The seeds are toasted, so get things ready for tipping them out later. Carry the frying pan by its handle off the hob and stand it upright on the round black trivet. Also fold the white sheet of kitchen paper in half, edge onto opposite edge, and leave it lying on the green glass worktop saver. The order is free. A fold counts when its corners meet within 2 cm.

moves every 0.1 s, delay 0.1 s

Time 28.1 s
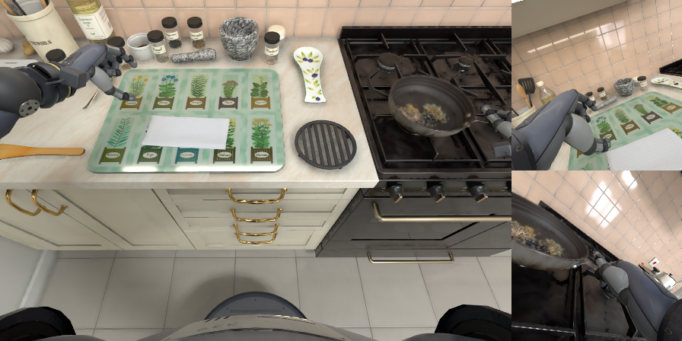C558 R650628355512589544523455586000t559599579i523557586m505549577r488547573l469558584e637571237 L433594368538583540498544410040t515491625i515416625m506457575r490459566l478461560e370576260

R500498501501500500500i500498497m500499497r500500498
R500494503503501500500m500499497r500500498l500499499
R500491505505503499500i500498497r500500498
R501488506507504499500m500499497
R501487506507504499500i500499497m500500496r500500498l501499499
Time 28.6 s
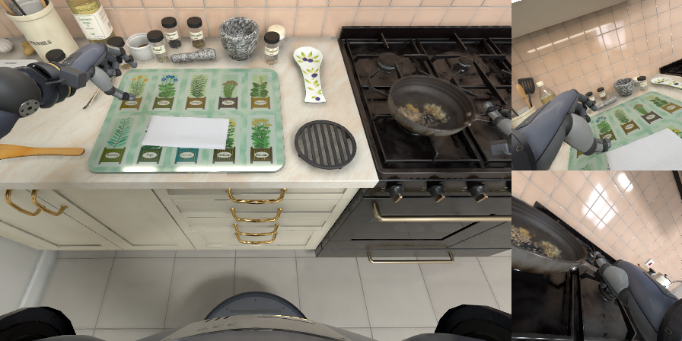C558 R651626357516587547525450583000t559599579i522553584m505547576r488546571l469557583e636574237 L433594368538583540498544410040t515491625i515416625m506457575r490459566l478461560e369576260

R501486506507503499500i500499497m500500496r500500497
R500485505507503500500i500499496
R500486504507504501500i500499496m500500496r500500497l500499499
R500489503506503501500i500499496
R500493502504502501500i500499496m500500496r500500497l500499499
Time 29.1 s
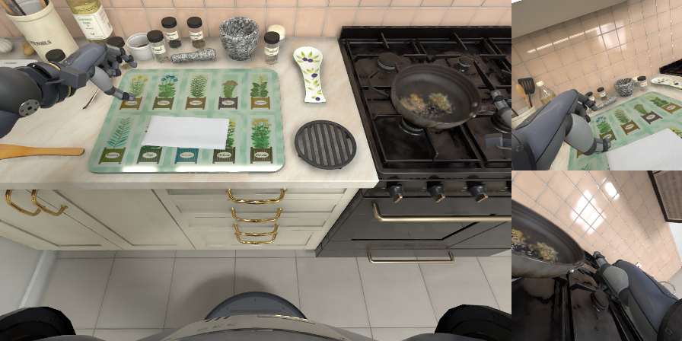C558 R652620360522581554528441576000t559599579i522550583m505545574r488544570l470556582e632584235 L433594368538583540498544410040t515491625i515416625m506457575r490459566l478461560e369576260

Ri500499496l500499499
Ri500499496m500500496r500500497
R499497499502499503500i500499496m500501496l500499499
R499497499502500504500m500501495l500499499
Ri500499496r500500497
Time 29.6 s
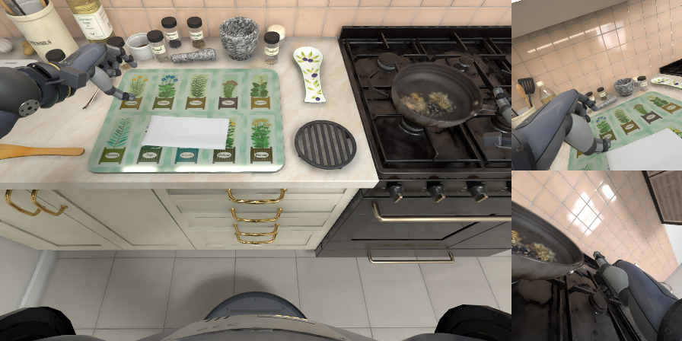C558 R652619361523580556528439575000t559599579i522548581m505543573r489543569l470555580e631587236 L433594368538583540498544410040t515491625i515416625m506457575r490459566l478461560e369576260

Rm500501495l500499499
Ri500499496
R499498499502500503500m500501495r500500497l500499499
R498498499i500499496l500499499
R498497499501499503500
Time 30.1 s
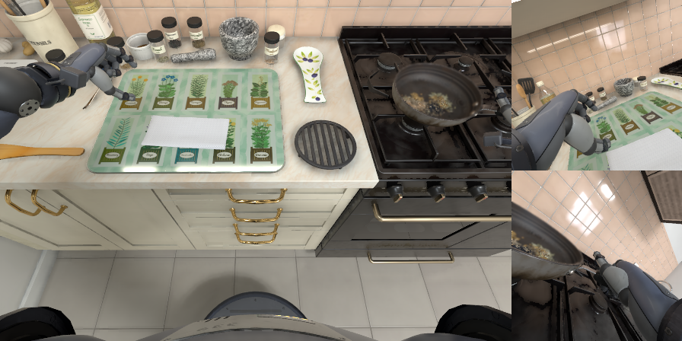C558 R652619361522579557529439574000t559599579i522546580m505542572r489542568l470553579e630588235 L433594368538583540498544410040t515491625i515416625m506457575r490459566l478461560e369576260

Ri500499496m500501495r499501497l500499499
hold
Rr500501497l500499499
Ri500500496
R490495497m500501495r500501497
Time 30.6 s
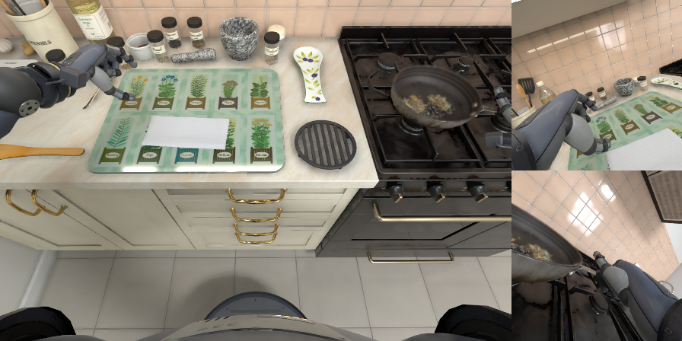C558 R652619361522580556528439574000t559599579i522544579m505541571r488541567l470552578e631587235 L433594368538583540498544410040t515491625i515416625m506457575r490459566l478461560e369576260

R478491495501499503500i500500496l501499499
R467489492501498503500
R460490490501497502500r500501497
R455494490501497502500i500500496m500502495l500499499e495508491
R453497490501497503500
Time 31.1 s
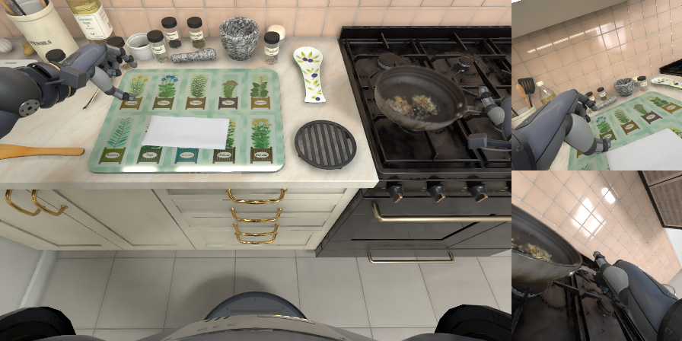C558 R637615358520579557526439575000t559599579i521544578m505540570r488541567l471551577e630589232 L433594368538583540498544410040t515491625i515416625m506457575r490459566l478461560e369576260

R452499489501496503500r500501497l500499499
R451499489501496502500i501500496l500499499
R451499489500497502500
R452499489500497503500i500500496r500501497l500499499e490514500
R453500489501496503500t500499500l500499499e489513501
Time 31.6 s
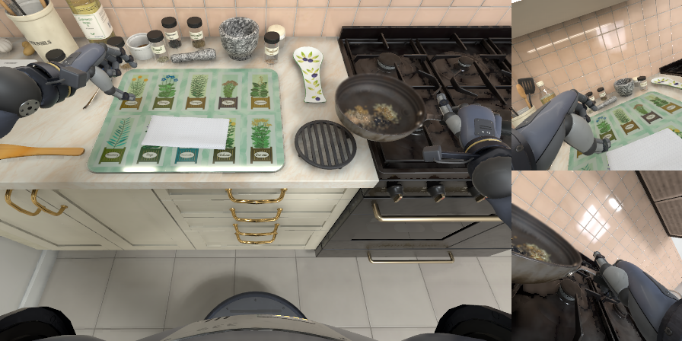C558 R611616353517579558522439576000t559599579i522543577m505540570r488540566l471550575e624597229 L433594368538583540498544410040t515491625i515416625m506457575r490459566l478461560e369576260

R454502489501496503500t501499500
R461507491t504498500i500500496l500499499
R470513493500498503500t506497501m500502495
R480520495i500500496r500501497l500499499
R487524496l500499499
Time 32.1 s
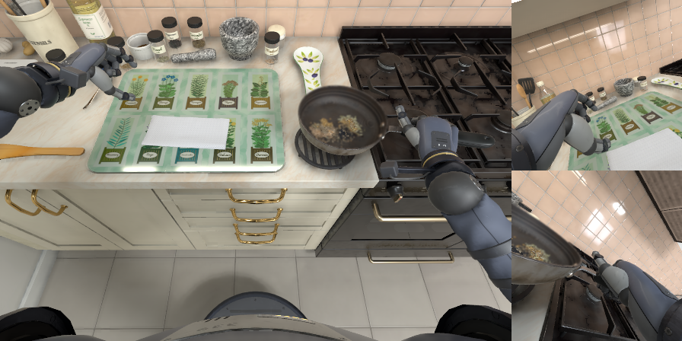C558 R591620348514579559518439577000t562597579i522542577m505539570r488540566l471549574e617607229 L433594368538583540498544410040t515491625i515416625m506457575r490459566l478461560e370576260

R492522496e487510494
R495516497i500500495l500499499
R497511498
R499510499r500501497l500499499
R499506499m500502495
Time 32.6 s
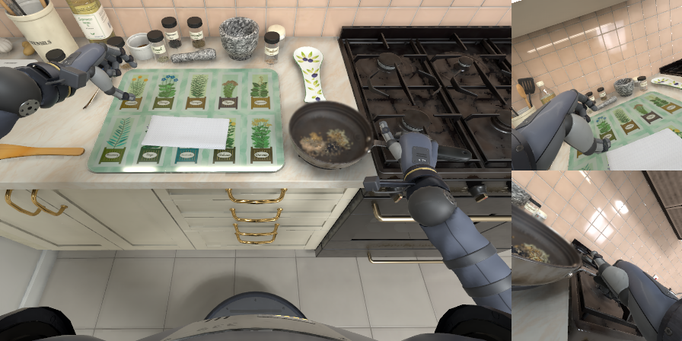C558 R588631347514579559518439577000t564596580i521541576m505539569r488540566l471548573e610612226 L433594368538583540498544410040t515491625i515416625m506457575r490459566l478461560e370576260

Rl500499499
Ri501500496r500501497
Rl500499499
R500502501500500498500m500501496
Ri500502503m500502503r500501503l500501502
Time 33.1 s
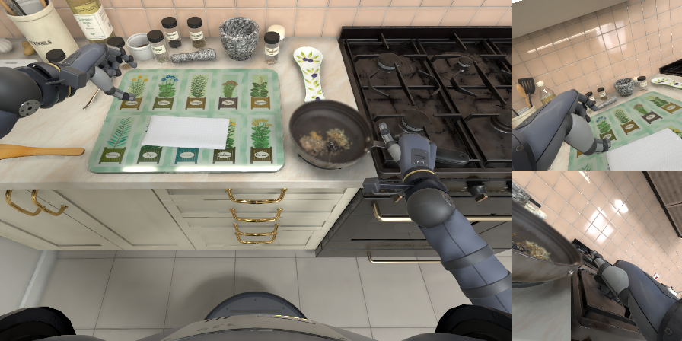C558 R588632348513579559519439577000t564596579i522541575m505539569r488540566l471547572e609613225 L433594368538583540498544410040t515491625i515416625m506457575r490459566l478461560e370576260

Ri500514519m500514525r500511523l500508511
Ri501530527m500535538r499529536l499517517
R500501501i501533524m499541535r499536534l498519515
Ri501526512m499532519
Ri500513504m501516506l498507503
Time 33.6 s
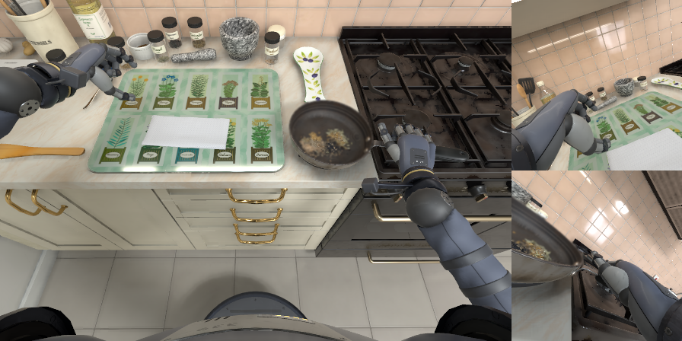C558 R588631348514579559518439577000t564596580i523571603m504574608r488569603l470564589e609613226 L433594368538583540498544410040t515491625i515416625m506457575r490459566l478461560e370576260

Ri500506501m500506501r499506501
Ri500503501
Rt501499500
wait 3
R500500500
R500499500
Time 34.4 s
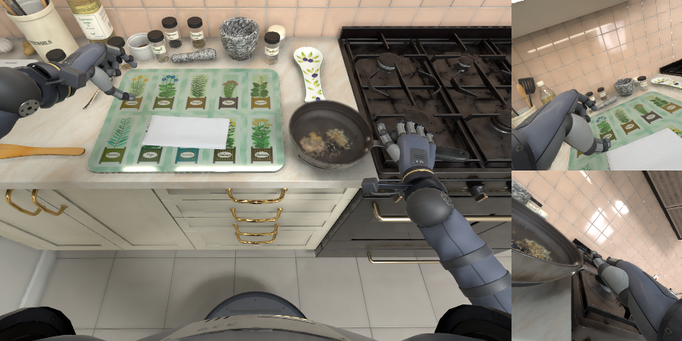C558 R588632348514579559518439577000t565595580i523580605m504584611r486579606l468568591e609613226 L433594368538583540498544410040t515491625i515416625m506457575r490459566l478461560e370576261

hold
R501499500t500500501
R501494501500500501500
R502487503
R502480505t499501500
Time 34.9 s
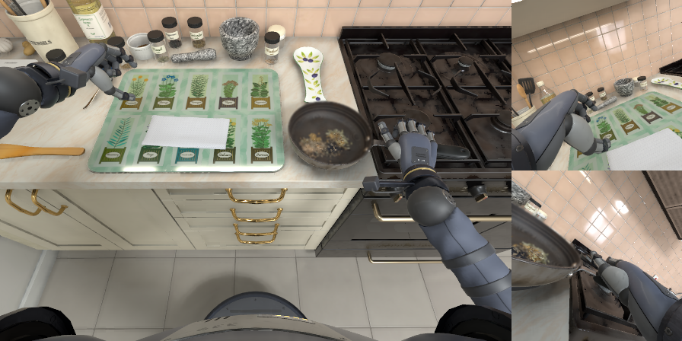C558 R588630348514580559518439577000t565595580i523580605m504584611r486579606l468568591e609613226 L433594368538583540498544410040t515491625i515416625m506457575r490459566l478461560e370576261

R501475504
R504468501e519483510
R510460498
R518458494
R524462491
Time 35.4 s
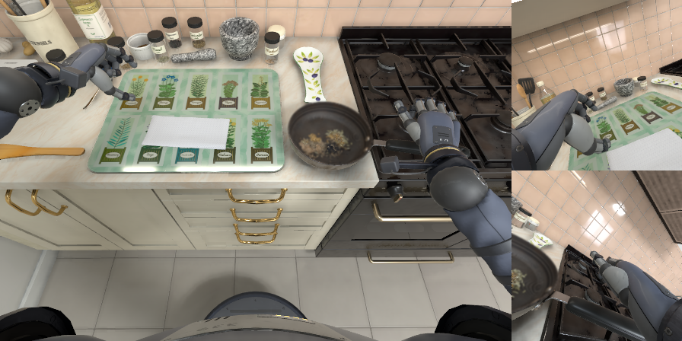C558 R591613349514579559518439577000t564596580i523580605m504584611r486579606l468568591e618605231 L433594368538583540498544410040t515491625i515416625m506457575r490459566l478461560e370576260

R523469491
R517478493
R510488497
R504495499
hold
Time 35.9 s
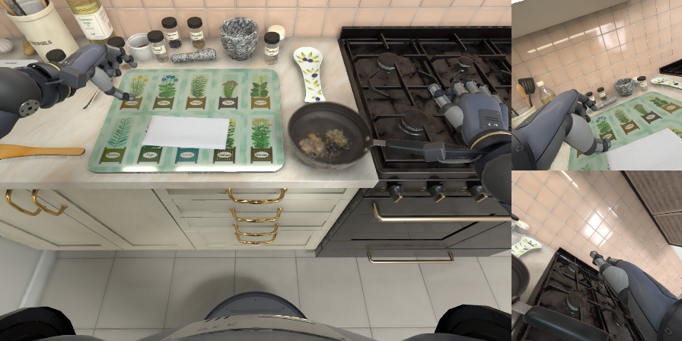C558 R600601345513579559518439577000t564596580i523580605m504584611r486579606l468568591e627592227 L433594368538583540498544410040t515491625i515416625m506457575r490459566l478461560e370576261

hold
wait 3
R501501500
hold
hold
hold
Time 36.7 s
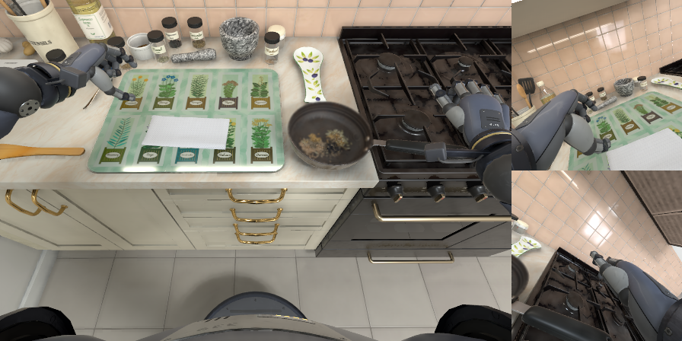C558 R601601345514579559518439577000t564596580i523580605m504584611r486579606l468568591e627592227 L433594368538583540498544410040t515491625i515416625m506457575r490459566l478461560e370576260

hold
hold
hold
hold
hold
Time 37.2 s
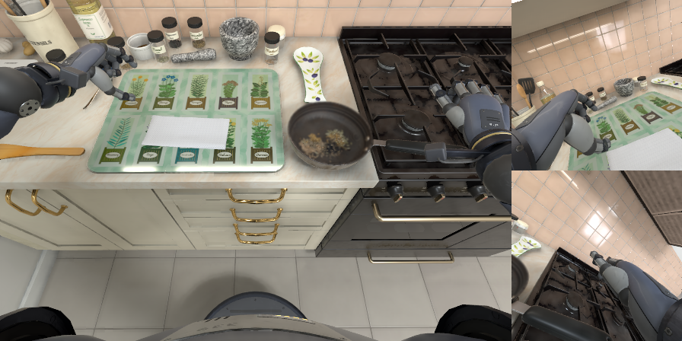C558 R601601345514579559518439577000t564596580i523580605m504584611r486579606l468568591e627592227 L433594368538583540498544410040t515491625i515416625m506457575r490459566l478461560e370576261

hold
hold
hold
hold
hold
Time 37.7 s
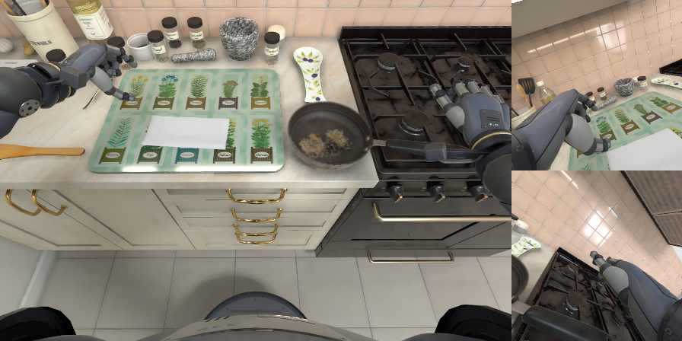C558 R601601345514579559518439577000t564596580i523580605m504584611r486579606l468568591e627592227 L433594368538583540498544410040t515491625i515416625m506457575r490459566l478461560e370576261

done
